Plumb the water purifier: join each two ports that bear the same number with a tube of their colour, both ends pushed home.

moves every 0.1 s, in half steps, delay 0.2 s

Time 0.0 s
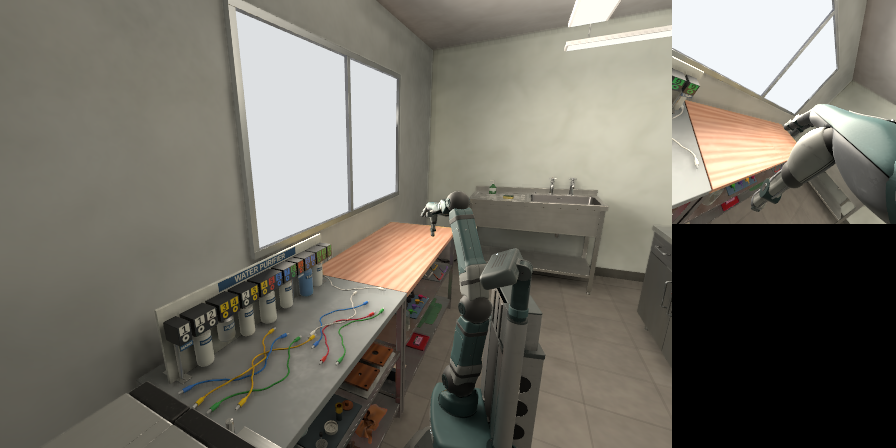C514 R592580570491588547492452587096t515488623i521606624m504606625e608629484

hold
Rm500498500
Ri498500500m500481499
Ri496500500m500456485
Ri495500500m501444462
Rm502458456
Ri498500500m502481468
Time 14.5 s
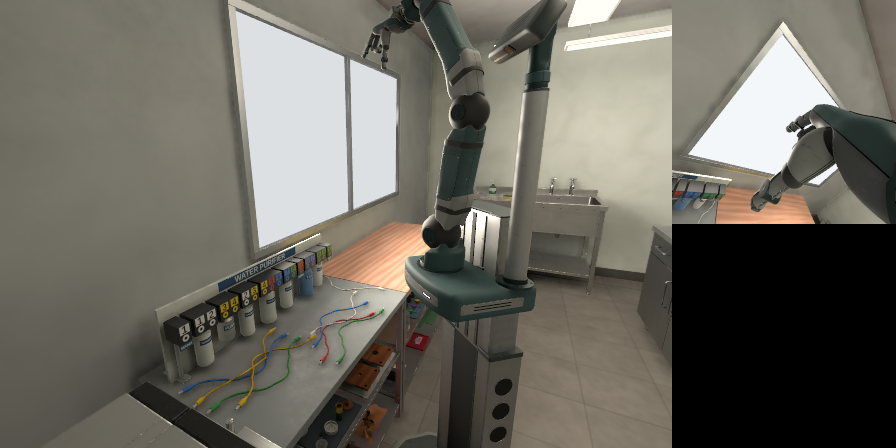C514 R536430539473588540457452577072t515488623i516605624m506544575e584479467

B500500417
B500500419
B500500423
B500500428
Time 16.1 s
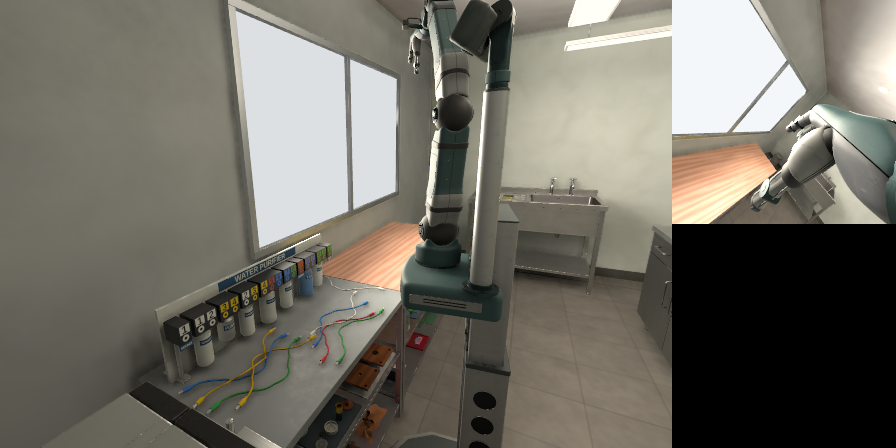C514 R571430559496588548501452588072t515488623i516605624m506544575e577479472

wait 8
R488510504496496501500t500504501i499496501
R474522512491492504500t500512501i499489501
R457538526485488507500t500512501i500489501
R442548537482484506500t500512499i500487496
R428562548482482506500t500510494i500487489
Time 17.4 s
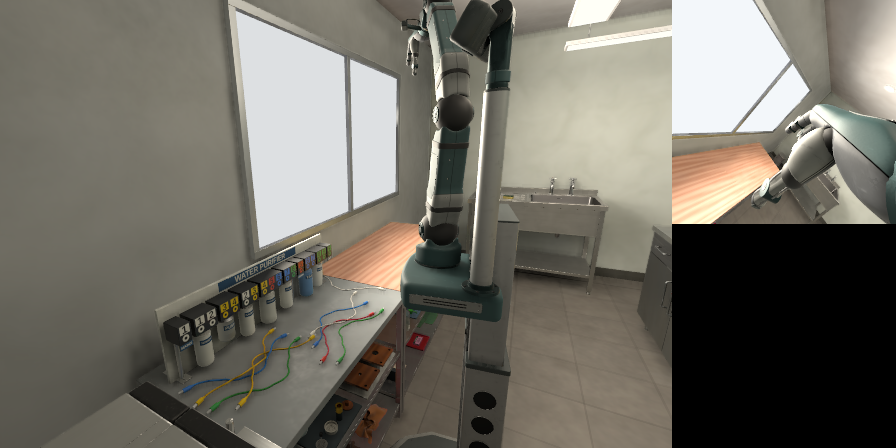C514 R567433560493589544499456590060t515495624i515597625m506544575e578479473

R419574552480480507500t500512487i501486483
R415582547481482505500t500511484i501489486
R414588543482482503500t500510488i501490493
R417594536484484502500t501512493i501491498
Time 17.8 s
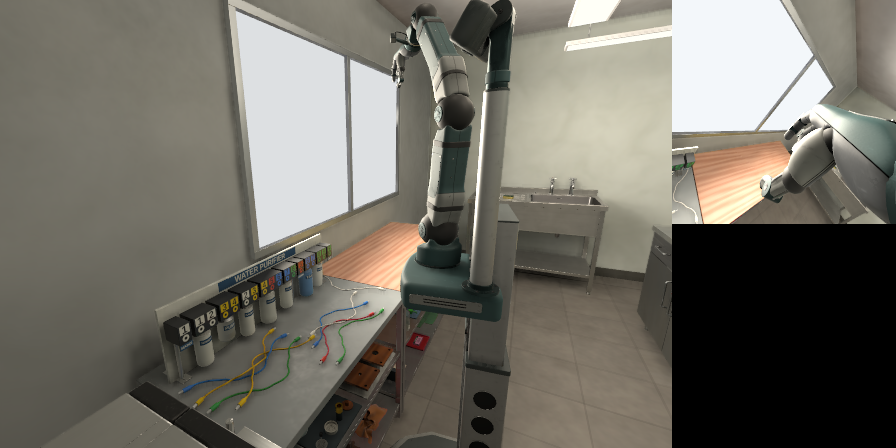C514 R555444568485594532491466594039t516508619i515581615m506544575e580479475

R418598530484484502500t500504497i500499499m500500499
R420600524486486501500t501510497i501492497m500500497
R421604518488486501500t500502500i500498500m500499500
R425606510490486500500t501501500m500500501
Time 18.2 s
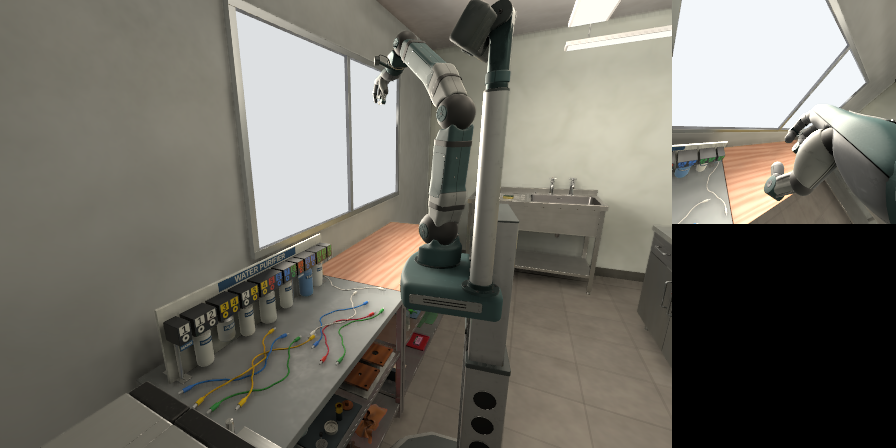C514 R537466576481597517479479595022t516521606i517572607m506544574e582478477

R428608505490488500500t501500501
R430608501490488500500t501505498i501493498m500500499
R430610498493488500500t500502500i500500501m500500501
R432612494493488500500i500501500m500500501
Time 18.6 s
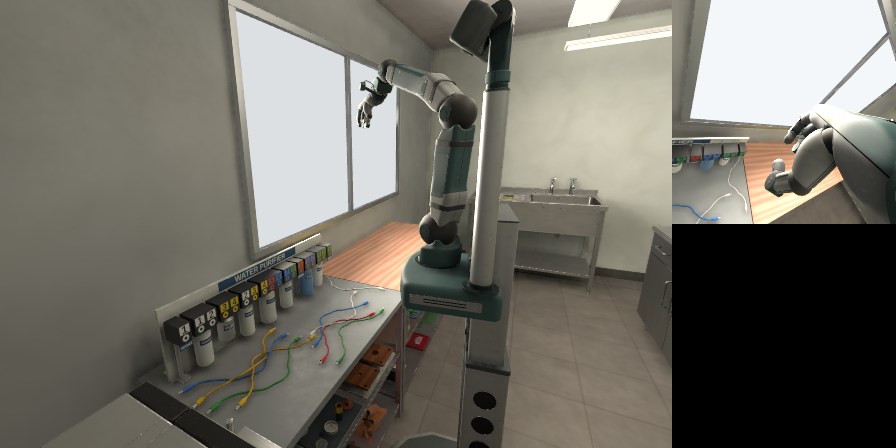C514 R522487578480598508470486594017t517524606i517569607m506544574e583478478

R436612489494488499500t500498501m500500501
R439612483494488499500
R441612482494488499500i500501500
R441614479494488499500
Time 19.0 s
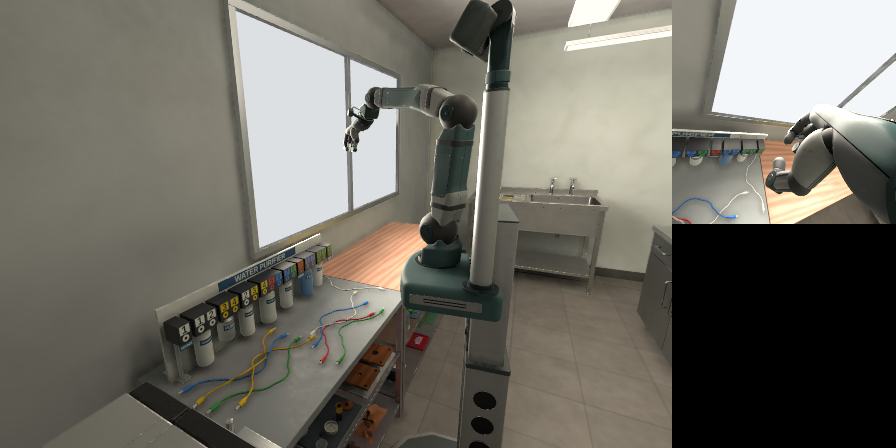C514 R509510577480598501462491592015t517526606i517568607m506544575e583478480

R442614477496488498500
R445614474497488500500
R448614472497488500500
R448614469497488500500
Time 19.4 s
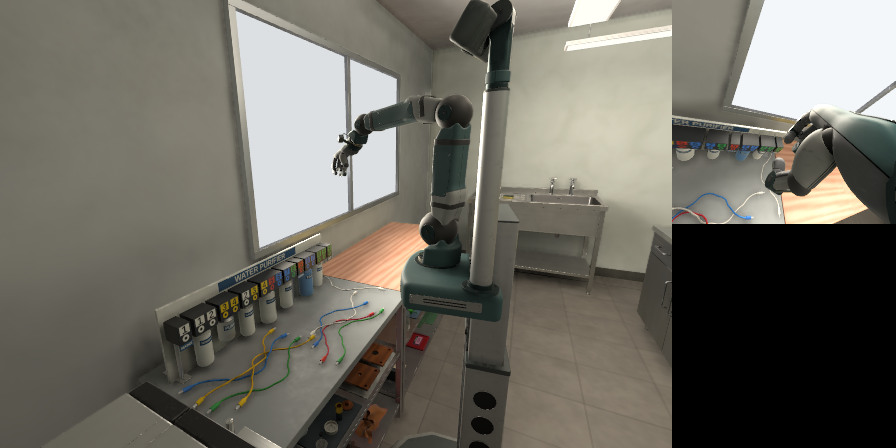C514 R498534573482598496454495588016t517525606i517569607m506543575e581478484

R450614468497488500500
R450614465497488500500
R452616464497488500500
R454616462497488500500
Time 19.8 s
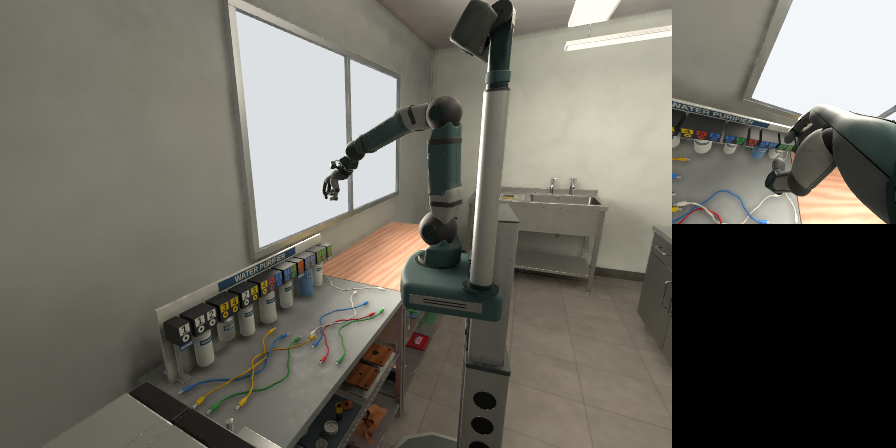C514 R488557567483598493446497584016t517525606i517569607m506543575e574477492

R455616461499488498500
R457614460500486500500
R458614459500488500500
R461616459498488501500
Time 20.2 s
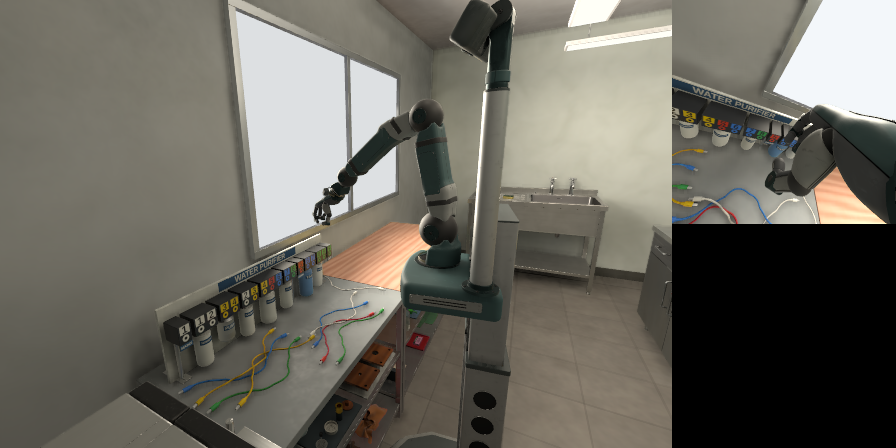C514 R479581559484598490439499579016t517525606i517569607m506543575e562480501

R463616458497488500500
R463616458500488500500
R463616458500488500500
R464616457500488500500
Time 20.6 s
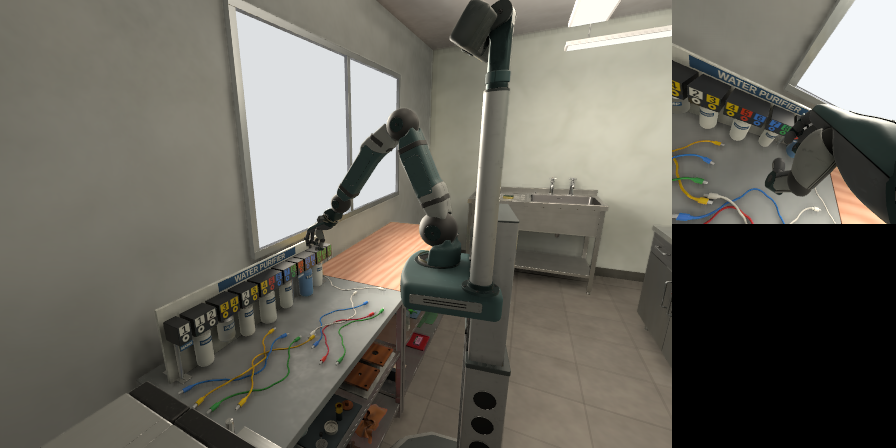C514 R471605551486598487432500573016t517525606i517569607m506543575e544486510

R467616457500488500500
R470618458498490501500
R471618459498490501500
R474620462500490500500
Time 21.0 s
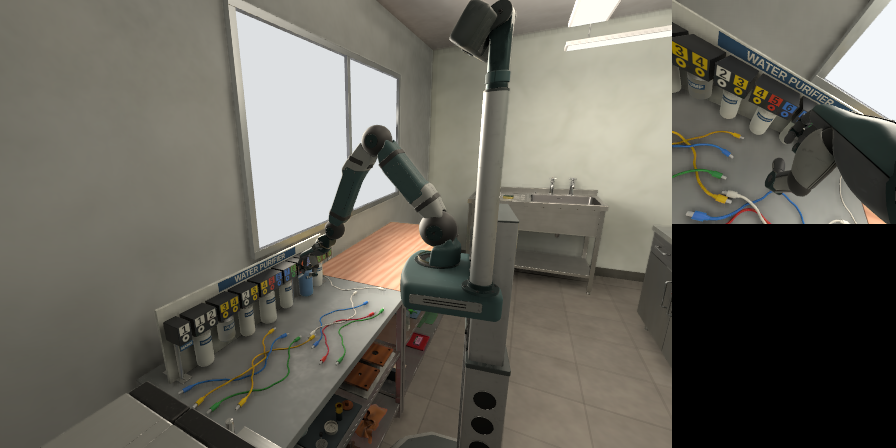C514 R464629543488598486426500567016t517525606i517569607m506543575e525500516

R476618465501490502500
R482604473501494502500
R490586480500496500500
R494564489500498500500
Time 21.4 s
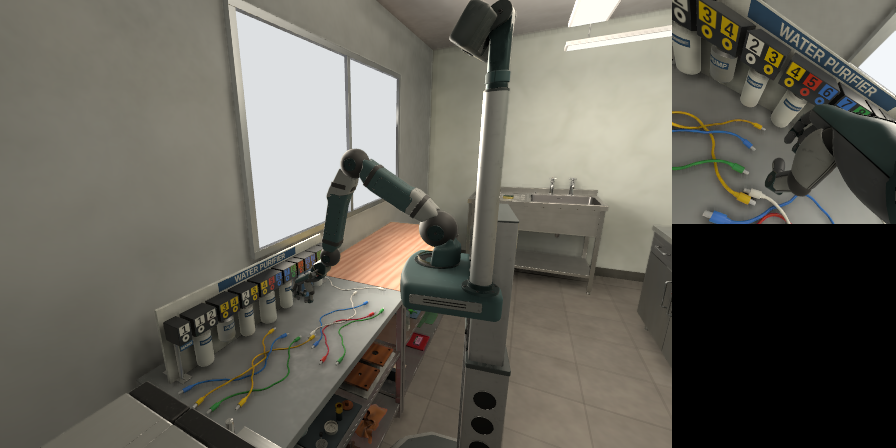C514 R459653535489598485422500562016t517525606i517569607m506543575e510519519

R498546494
R499524498
hold
hold
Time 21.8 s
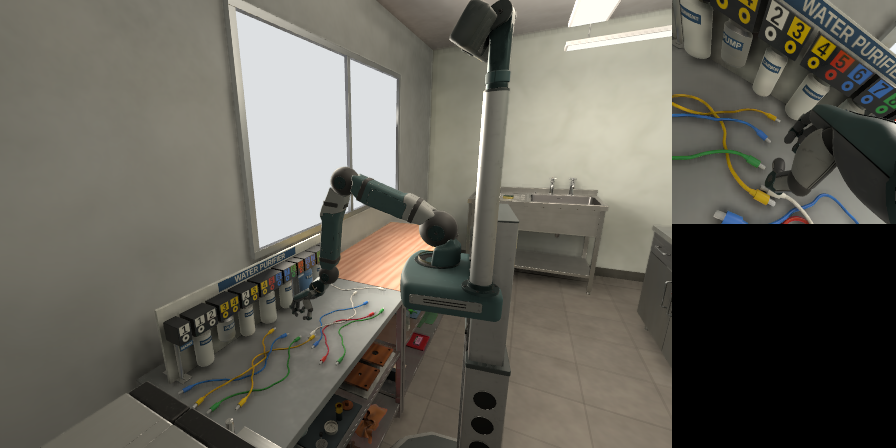C514 R458665533489598485421500561016t517525606i517569607m506543575e505527520

hold
hold
R491512492500498500500t500504500i500496500
R482528483500496500500t500505499i500495499m500500499
R478546481500494500500t500504500i500496500
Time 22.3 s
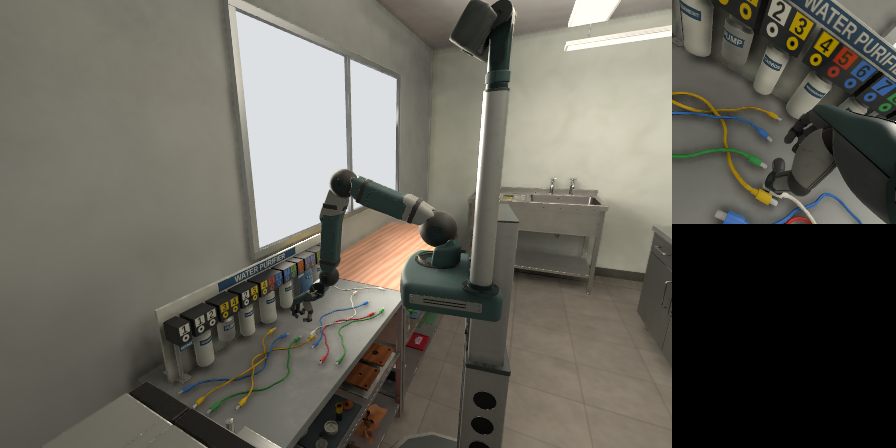C514 R457666533488598485420500560015t517526606i517568607m506543575e504529520

R479554483500494500500t500506498i501494498m500500499
R485560487t500500501i500500501m500500501
R490560490t500503498i501495498m500500499
R496554495t500498501i499502501m500500501
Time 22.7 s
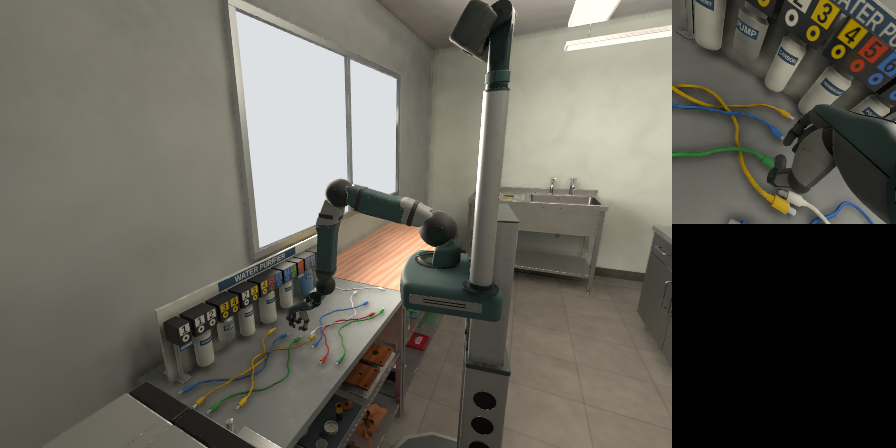C514 R453677529489598484418500557006t517532605i518563606m506543574e500539518

R499544498501498502500
R500530500
R500520500500500500500i500501501
hold
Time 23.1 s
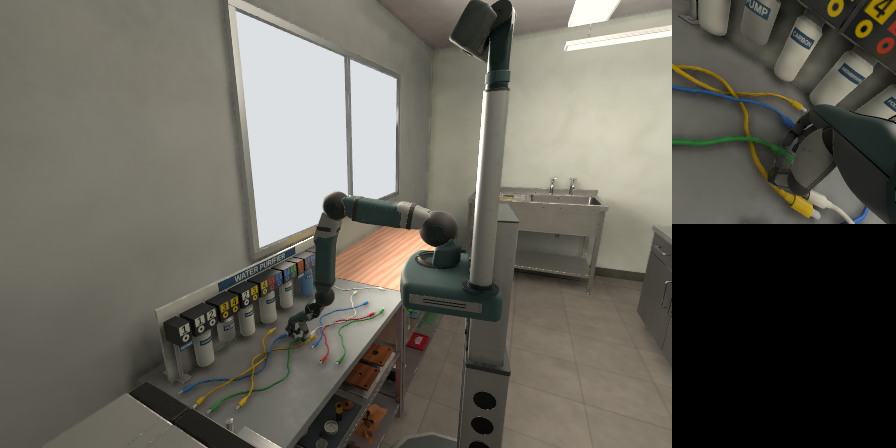C514 R452686529489598485418500557008t517530606i518564607m506543574e498547518

hold
hold
hold
Rt501499500
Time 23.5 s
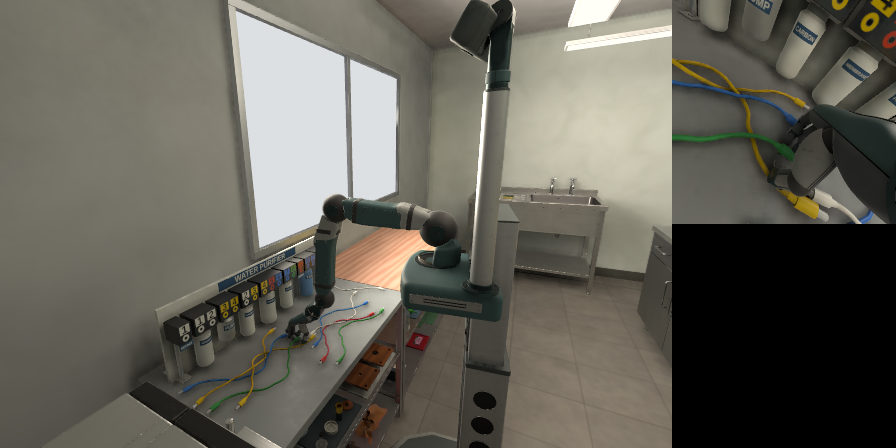C514 R452687529489598484418500557009t517530606i518565608m506543574e498549518

R501502502t500502499i500498499
Rt501508497i501492497m500500498
Rt500503499i500497499m500500499
R500502500t501510496i501492496m500500497
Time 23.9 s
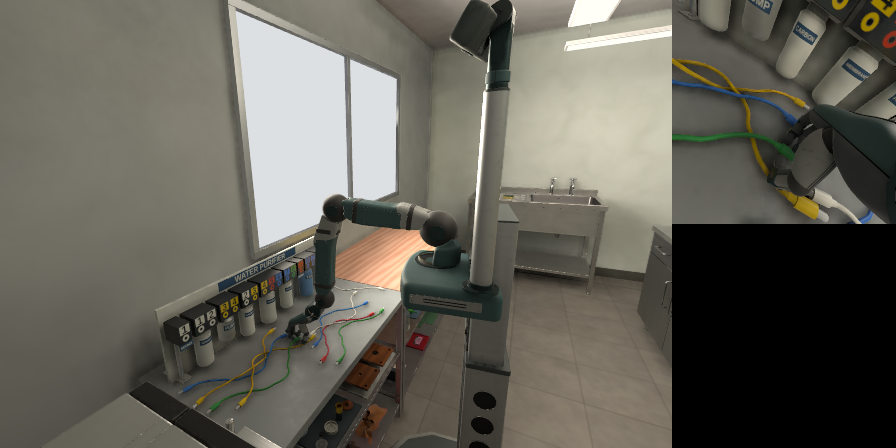C514 R453687529489598484418500557009t517530606i518564608m506543574e498549518

Rt500499501i500500501m500500501
Rt501503499i501496499m500500499
Rt501506498i501493498m500500497
Rt501506498i501494498
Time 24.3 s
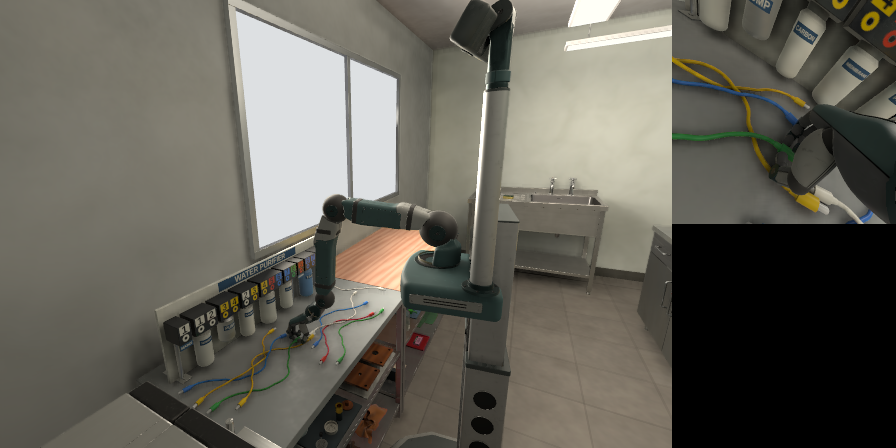C514 R453687529489598484418500557003t518533605i518559607m506543573e498549518

R500502500503498500500t500504499i500496499m500500497
R500502500506492498500t500503499i500497499m500500497
R498500501511484494500t500502500i500498500m500500497
R498500501515476491500t500501500
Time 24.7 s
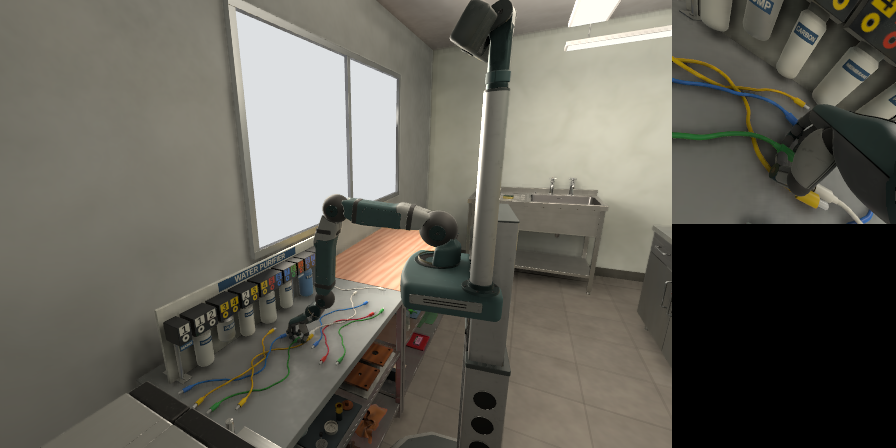C514 R453687529490598485417500556002t518534605i518558607m506543569e498550518

R498502504520470490500m500501499
R498502504521468489500i500498499m500501501
R496500505521468491500m500500502
R496500505522468493500t499500500m500500503
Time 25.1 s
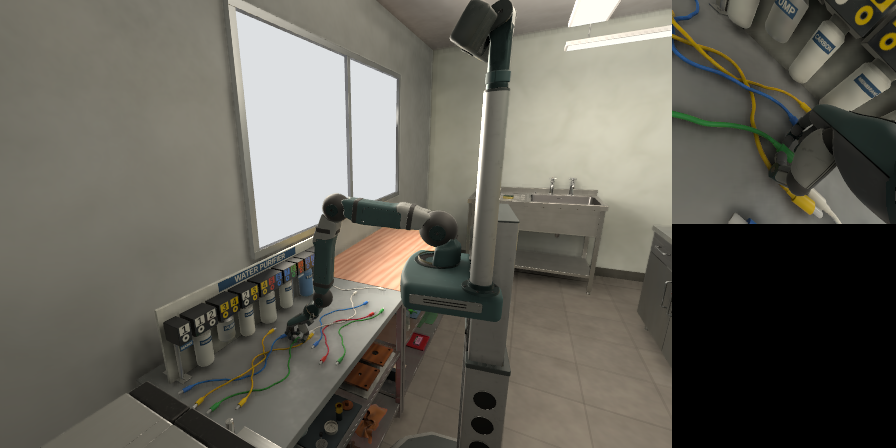C514 R453687530499600497408500538002t519534606i518559608m506544567e498549518

R496500505524468495500m500500503
R495500506524466495500i500499500m500500503
R495502506525468496500
R495502506526468498500m500500502
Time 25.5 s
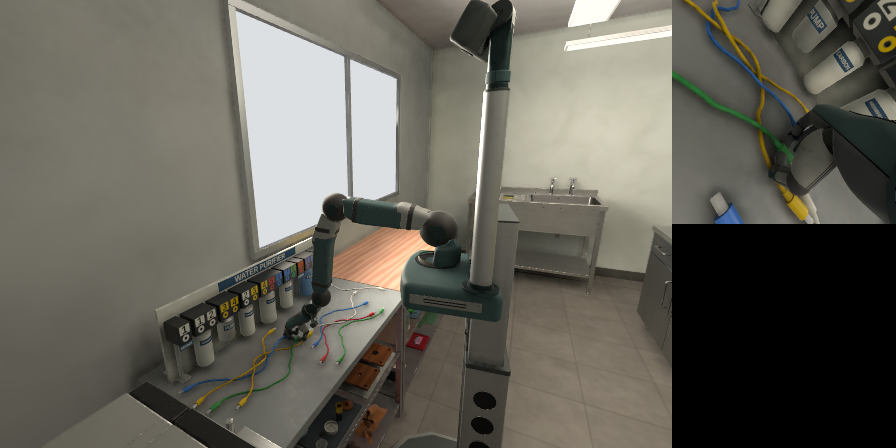C514 R452687531502599511402500520003t519534606i518559608m506544570e498548518

R496502505524468499500
R496502505526470501500
R498502507527470502500m500500501
R498502507528472504500
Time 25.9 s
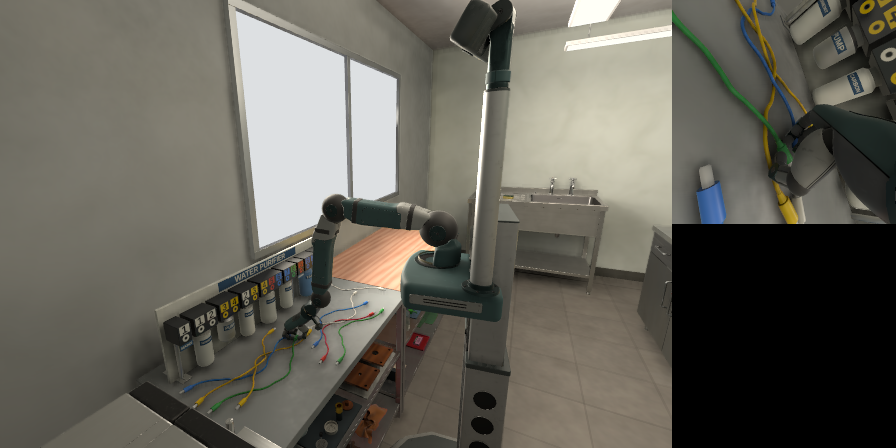C514 R451687534498595531400500495003t519534606i518559608m507544572e497549517

R498502504528472504500
R498502504529472505500t499500500
R500502503525478506500
hold
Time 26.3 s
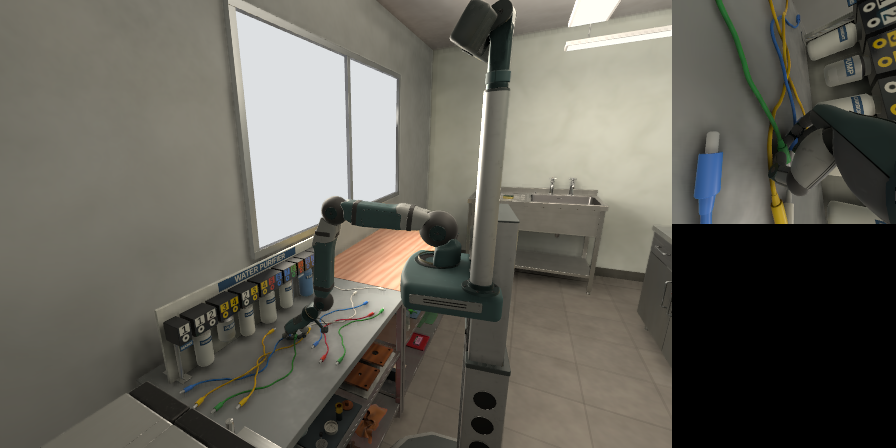C514 R450686535488587548403500475003t519533606i518560608m507543572e497552516

hold
hold
hold
hold
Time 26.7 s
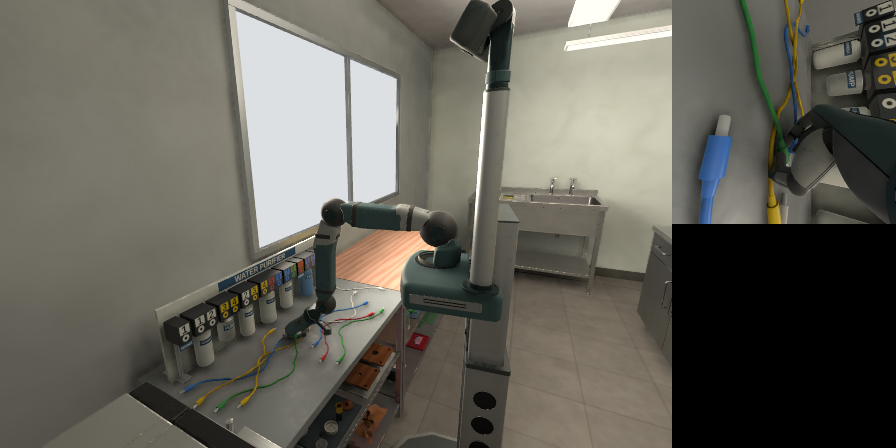C514 R450686536484584552404500470003t519533606i518560608m507543572e496553516

Rt499505498i501494497
Rt501513494i503487493m500500498
Rt501520489i504481488m500500497
Rt502522487i504480487m500500497
Rm500500497
Rm500500497
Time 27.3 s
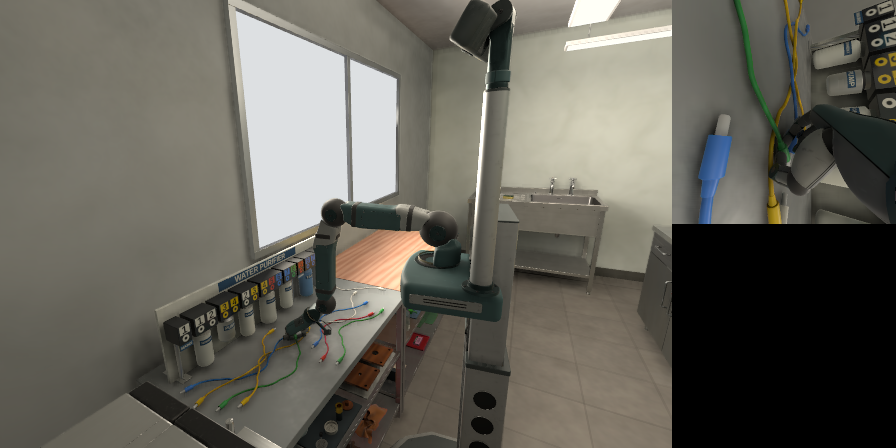C514 R450686536484584552404500471002t518534606i520558607m507543571e496553516

R500494500m500500497
R500478500t503522486m500500497
R507462510500500497500
R519452525502502493500m500500497
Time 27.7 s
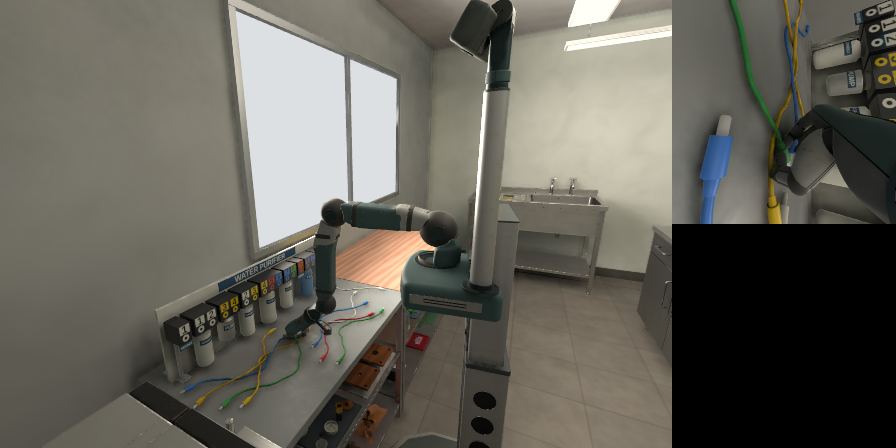C514 R450685536484584552404500471001t518535606i518558608m507544567e497551516

R534454547503504488500
R547458568503506480500
R553466585504506472500m500501499
R550470595503502468500
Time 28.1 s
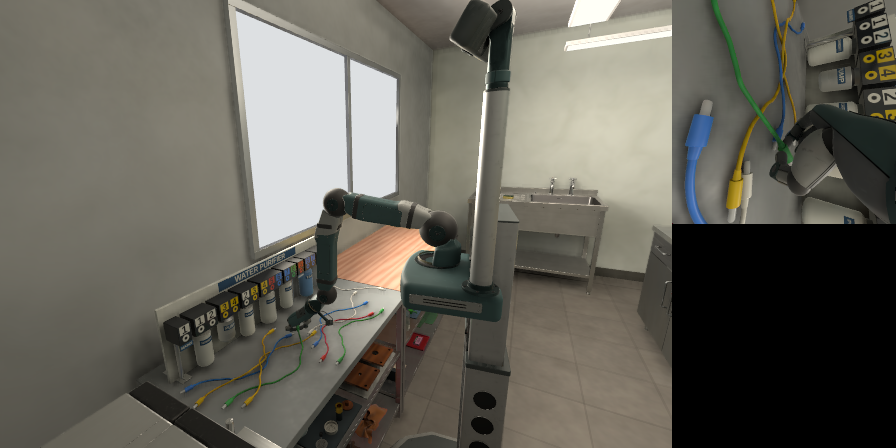C514 R454678540489584553404505472000t518535606i518558608m507544564e499543519

R547474600503498465500
R544476603502494463500
R544478603500490464500
R542474604500488467500
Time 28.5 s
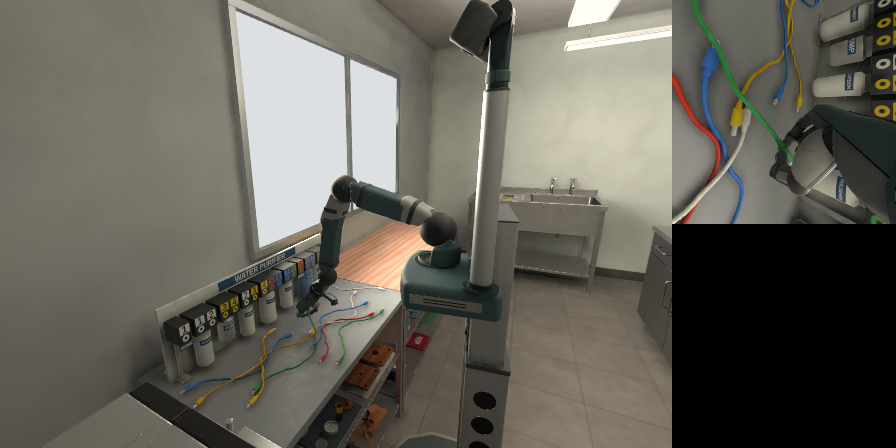C514 R466671561509583555408528473001t518535606i518558608m507544563e509532531

R544470603501488472500
R544466600501488479500
R543462596504484482500
R541460590508476484500
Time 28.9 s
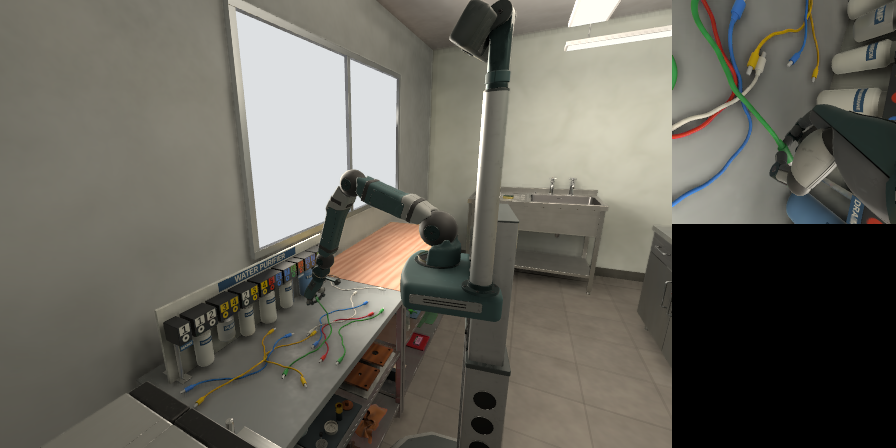C514 R475665581522579557419547466001t518535606i518558608m507544563e517530540

R538460579509472486500
R536464566510468487500
R531466557510466487500
R529470551510466487500
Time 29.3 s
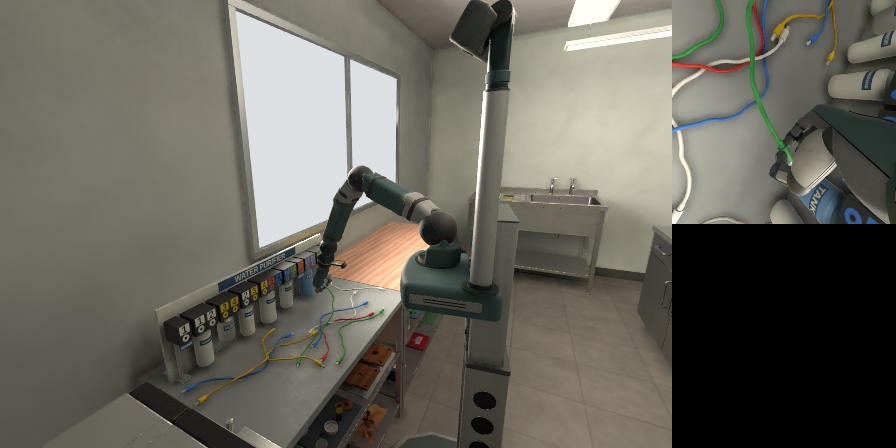C514 R482657598521573565431558457001t518535606i518558608m507544563e523526545

R525470549511466489500
R523468550511466489500
R523466556511466489500
R522464561513466487500
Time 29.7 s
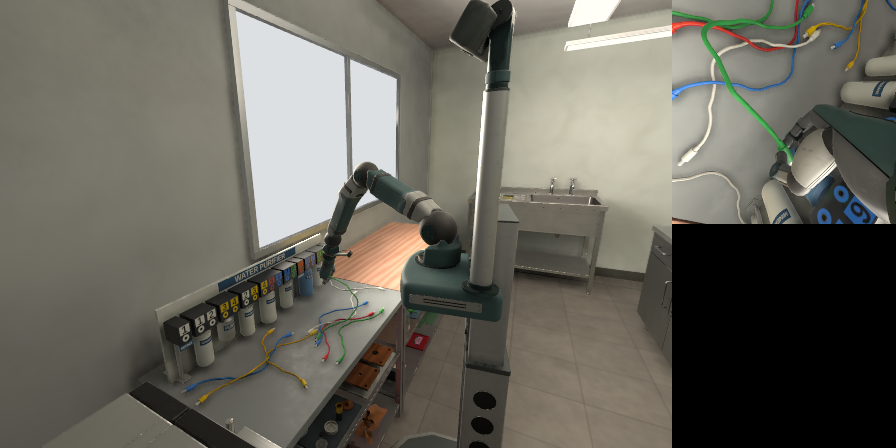C514 R487650609510566574449567447001t518535606i518558608m507544563e528524547

R514464570513466487500
R498462580513466487500
R480474579511472491500
R464494568509482496500
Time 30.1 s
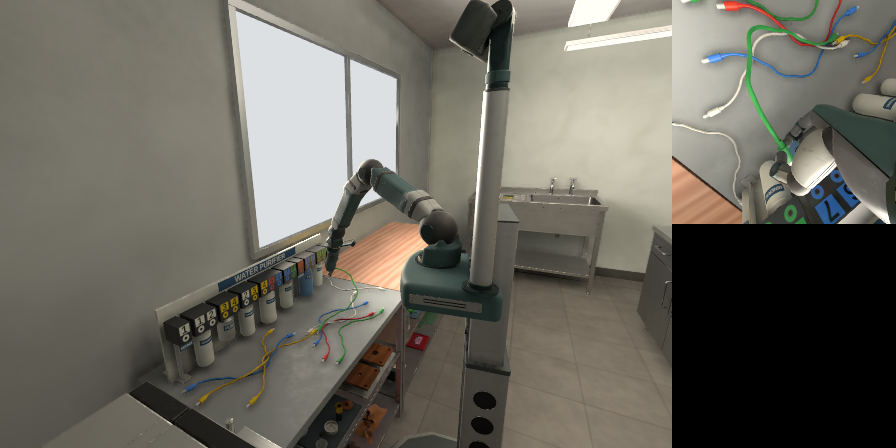C514 R490643622496559580468576443001t518535606i518558608m507544563e532523550

R461512550506490498500
R467514533
R478510517
hold
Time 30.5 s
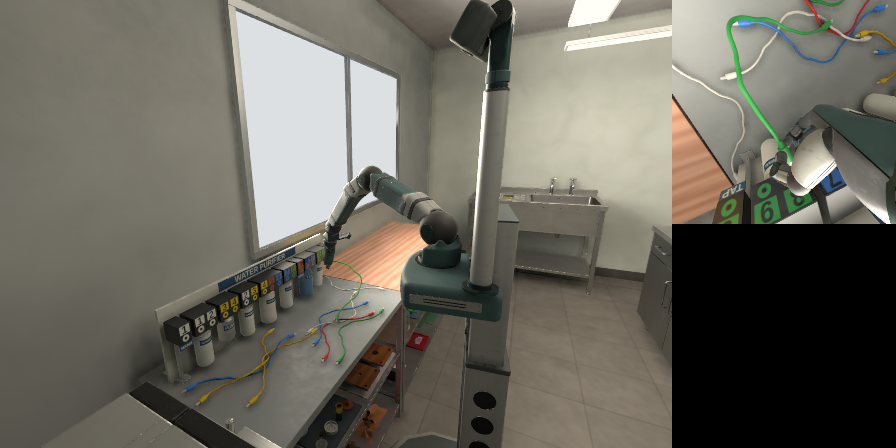C514 R483641634489556582477579443001t518535606i518558608m507544563e531530553

hold
hold
R500500500500500500500
hold
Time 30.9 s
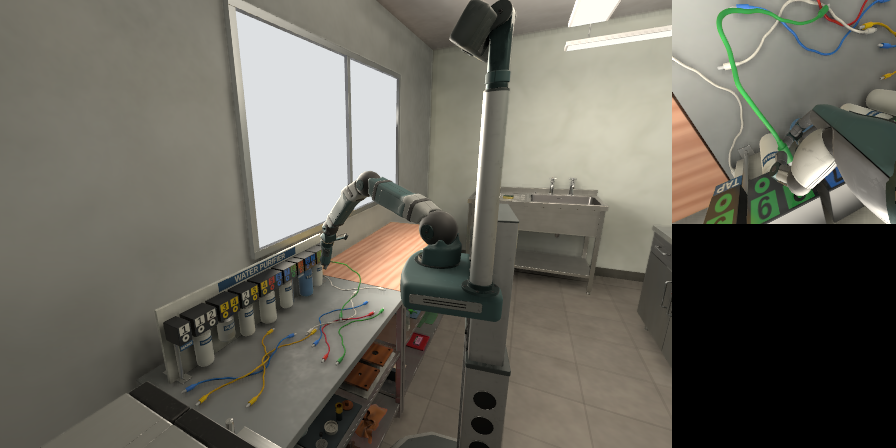C514 R480643636488555583478579444001t518535606i518558608m507544563e530534554

hold
hold
hold
hold
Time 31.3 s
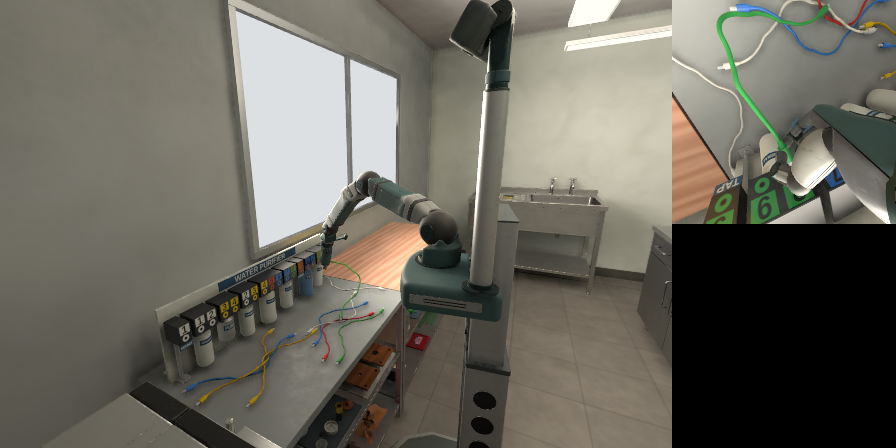C514 R480643636488555583478579444001t518535606i518558608m507544563e530534554

hold
hold
hold
hold
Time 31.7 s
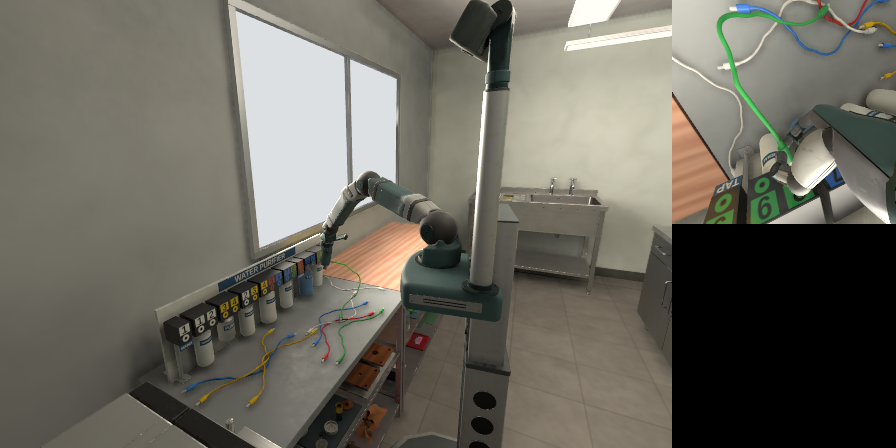C514 R480643636488555583477579444001t518535606i518558608m507544563e530534554

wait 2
R500500500496502498500
R498498501490508497500
R498498504486512495500
R496498505486514495500
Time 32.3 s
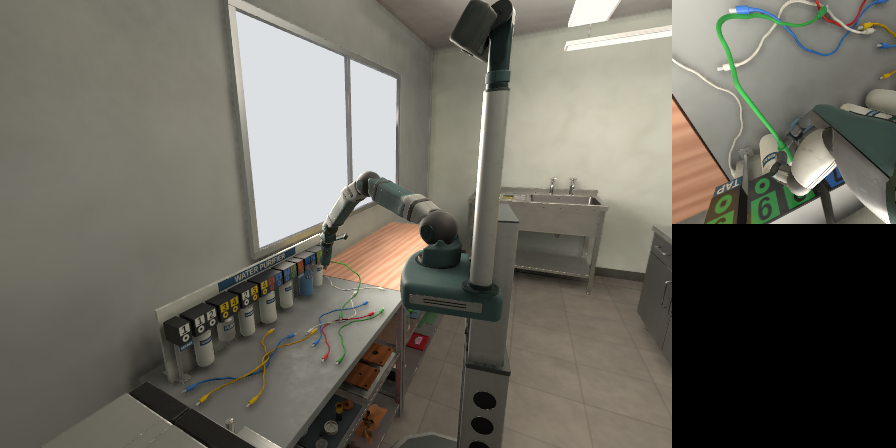C514 R480643636490558581477578442001t518535606i518558608m507544563e529535554

R496500505486514495500
R494500505486514495500
R492500506489510496500
R490500507
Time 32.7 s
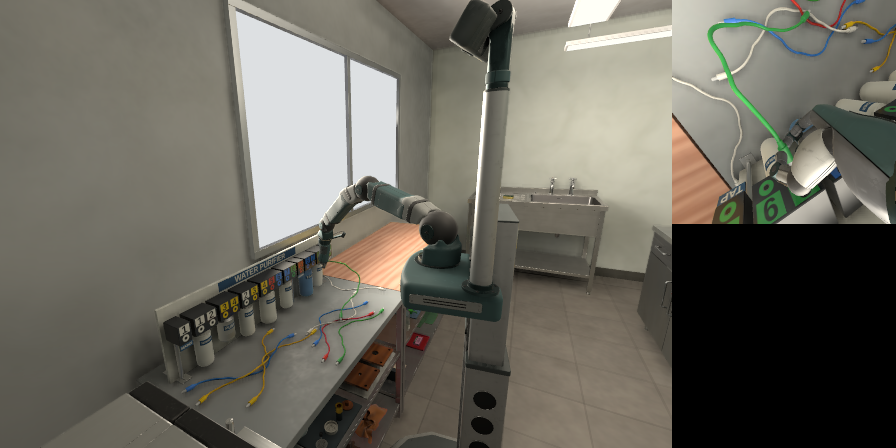C514 R480643637500566575473573437001t518535606i518558608m507544563e528540556

R489500506
R489498506500500500500
R489500506
R489500509
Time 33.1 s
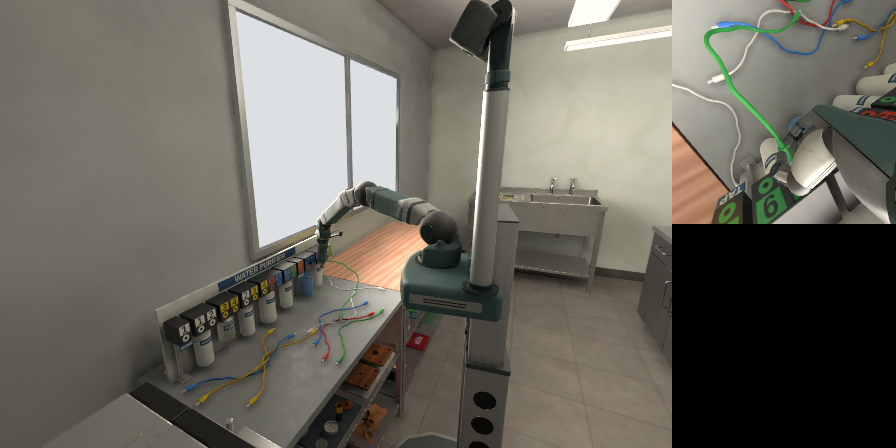C514 R478643638502568574473571435001t518535606i518558608m507544563e527545556

R489498509
R487496510
R487498510
R486496511
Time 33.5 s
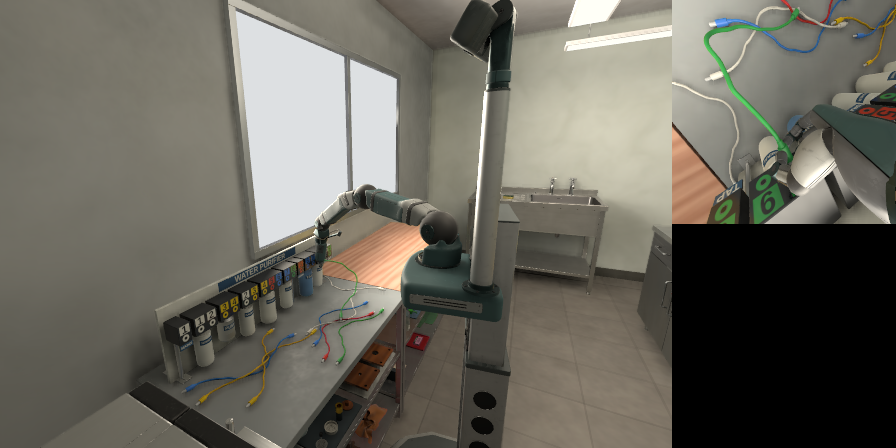C514 R476643639502568573473571435001t519536606i518558608m507544563e527548556

R498500501500500500500
R503500500
hold
R501498502
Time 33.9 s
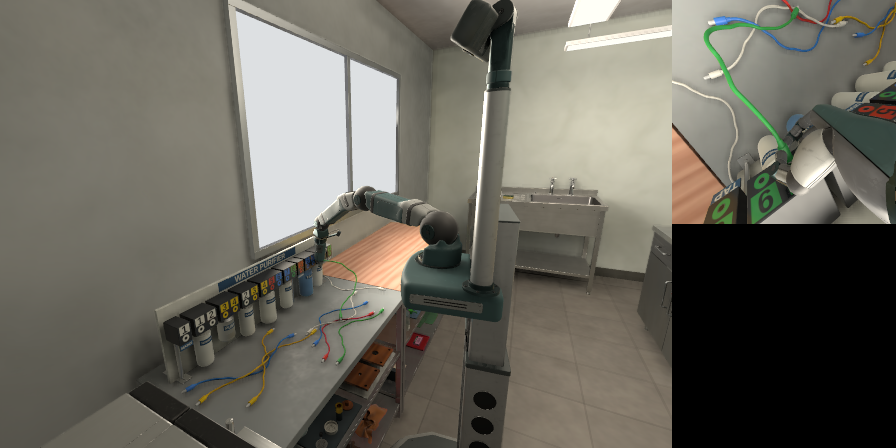C514 R476643639502568573473571435001t519536606i518558608m507544563e527548556

hold
hold
hold
R500498503
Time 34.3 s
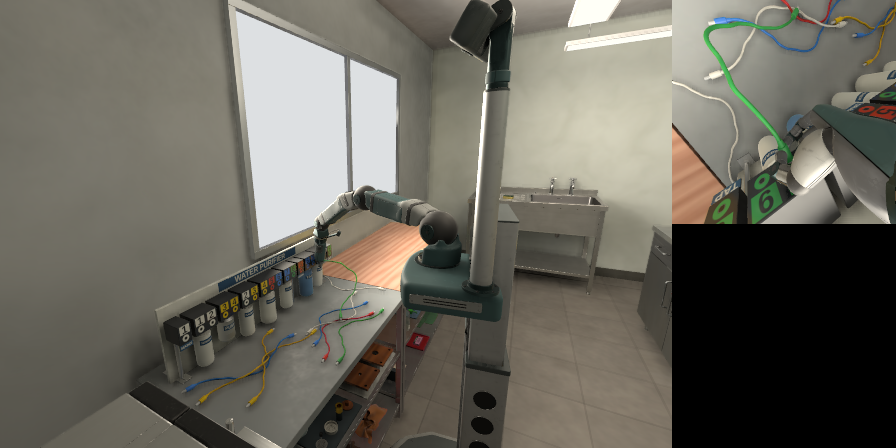C514 R476643639502568573473571435001t519536606i518558608m507544563e527548556

R495498506
R489500511
R481500515
R478498517t501520488i505480486
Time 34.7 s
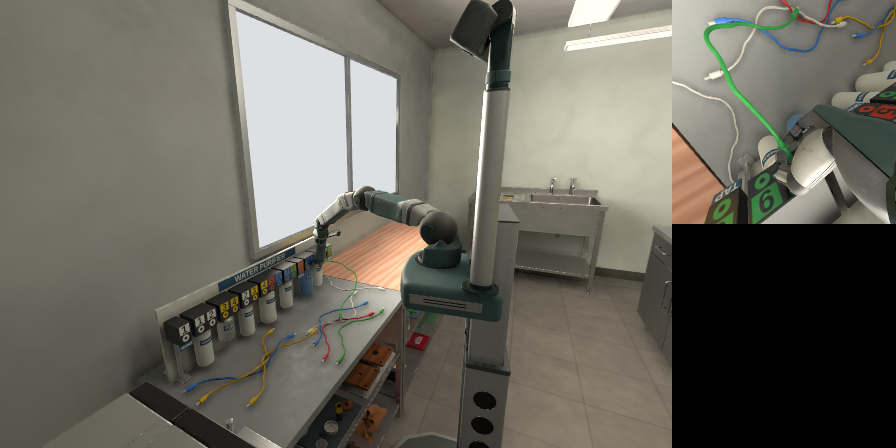C514 R476643640503568573473571435000t519536605i518558608m507544563e526549557

R479496519
R486496518
R487494520
R487494520
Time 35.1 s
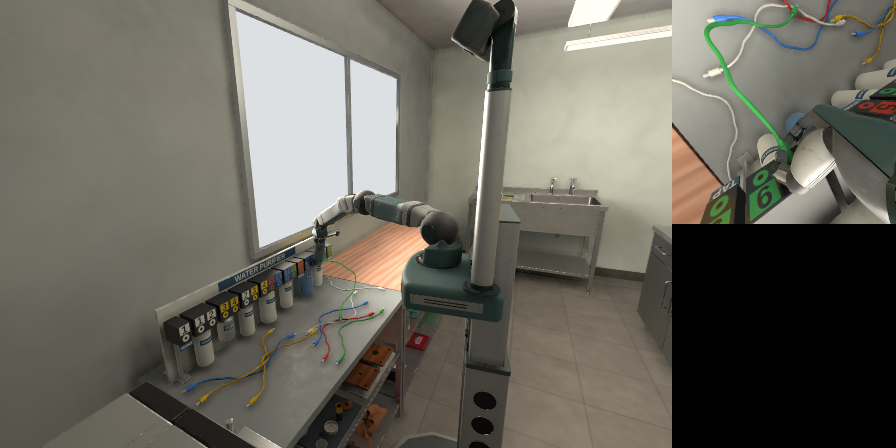C514 R475643640502569573474571434000t520536604i518558607m507544563e526553557

R489494516
R492494509
R495496504
R497498500
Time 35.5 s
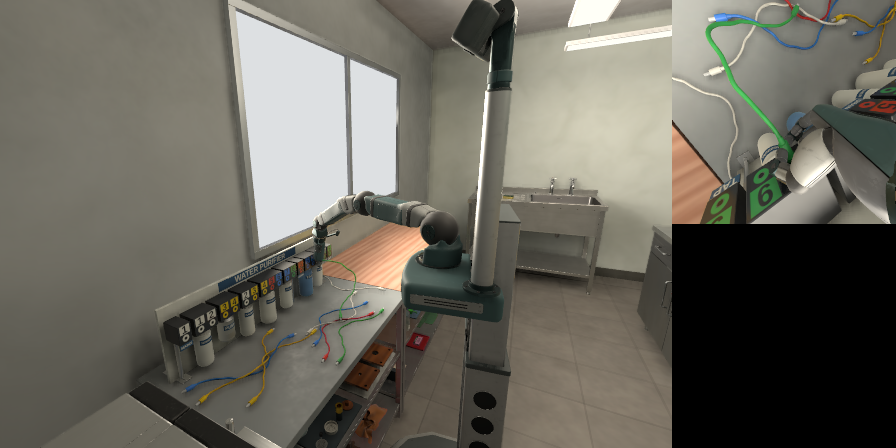C514 R475643641502568573474571435000t520537604i518559607m507544563e526553557

R502498496
R505498494
R505498494
hold
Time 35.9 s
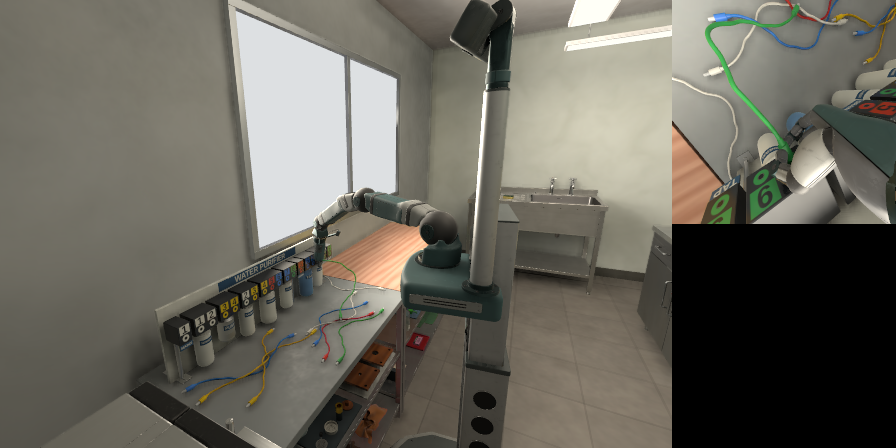C514 R475643640502568574473571435000t519537605i518559608m507544563e526549557

R504500495
hold
Rt502515491i504484491
R500500497t500506497i501494497
R499500498t500499500i500501500
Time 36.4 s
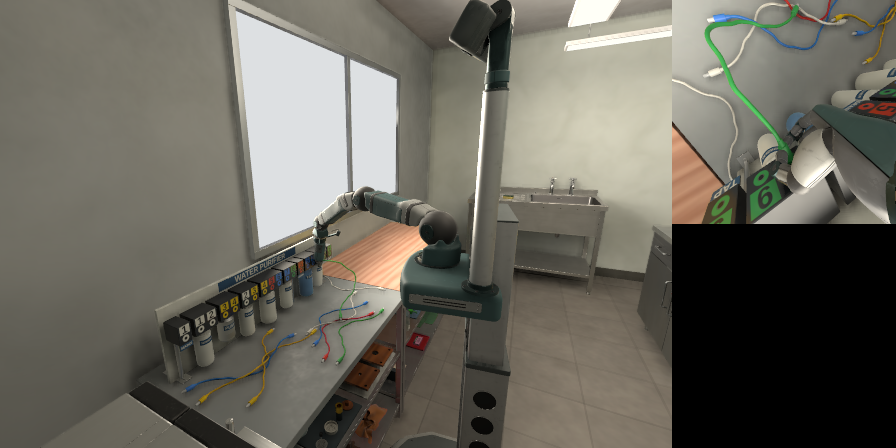C514 R475643640502568573473571435000t518537606i518559608m507544563e526549556

R498502501t500497500i500503500
R498502501t500495500i500504499
R500500500t499490501i499509499m500499505
R499496496t499490501m500499506
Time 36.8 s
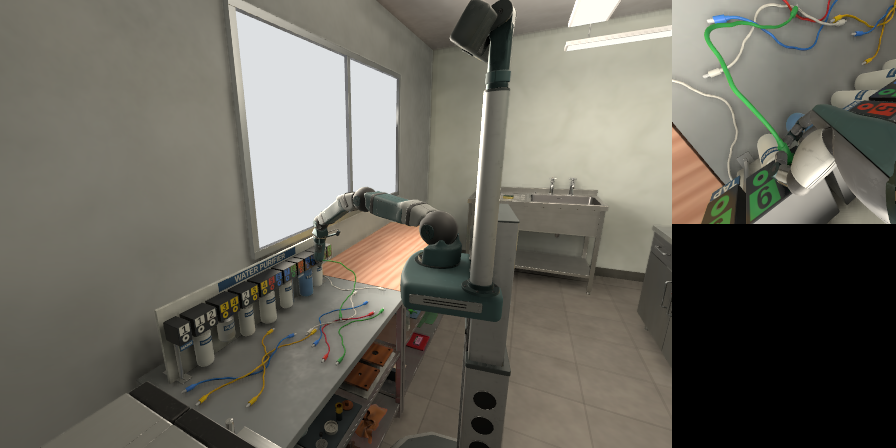C514 R475643640502568573473571435004t519534606i518561608m507544563e526550557

R499488488t499494501i499505500m500500506
R498482481500498500500i500501500m500500506
R503474468m500500505
R507470457500498500500m500500504
